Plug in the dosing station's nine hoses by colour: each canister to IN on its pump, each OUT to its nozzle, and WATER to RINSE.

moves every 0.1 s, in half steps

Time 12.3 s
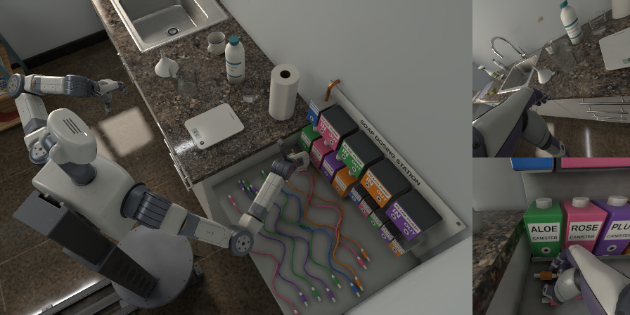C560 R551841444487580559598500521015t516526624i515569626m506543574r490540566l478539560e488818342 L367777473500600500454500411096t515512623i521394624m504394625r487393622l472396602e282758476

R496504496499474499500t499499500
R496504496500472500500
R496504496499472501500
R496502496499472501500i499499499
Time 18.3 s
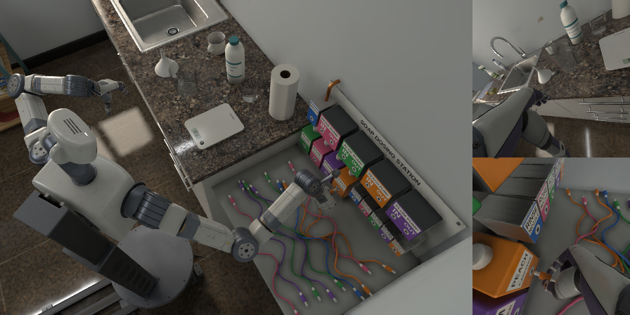C560 R581833394530576558544543421004t517533624i516559626m506545563r490543556l478542551e493810336 L367777473500600500454500411096t515512623i521394624m504394625r487393622l472396602e282758476

R506498503
R507498504
R510500504
R509500505
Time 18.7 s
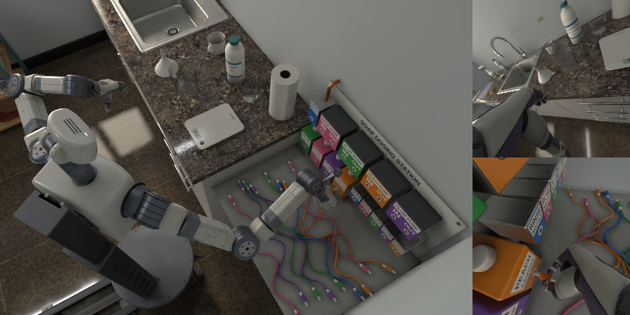C560 R583833395530576558544543421004t516533624i516559626m506545563r490543556l478542551e494809337 L367777473500600500454500411096t515512623i521394624m504394625r487393622l472396602e282758476

hold
R501500501
hold
hold
R501500501t500511497i502488496
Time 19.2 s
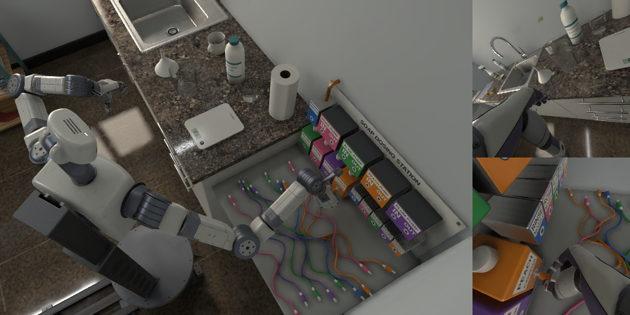C560 R583832395530576558544543421004t516533624i516559626m506545563r490543556l478542551e494809338 L367777473500600500454500411096t515512623i521394624m504394625r487393622l472396602e282758476

R503500503t500512496i502486495
R506500505
R506500505
R506498508t502515495i503483494
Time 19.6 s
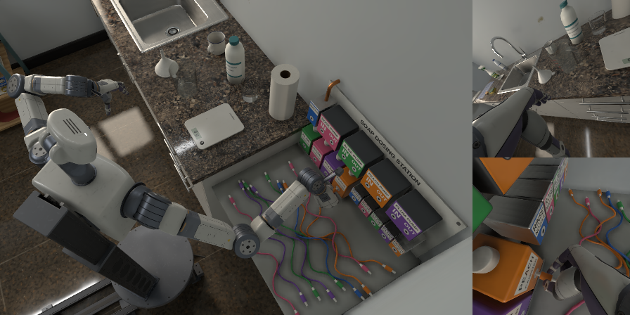C560 R584832395530576558544543421003t515533624i516559626m506545563r490543556l478542551e494809339 L367777473500600500454500411096t515512623i521394624m504394625r487393622l472396602e282758476

R508498509t503518494i504481493
R508500509t503520493i504478491
R508500509t504522491i504475489
R508500509t505524490i502472487
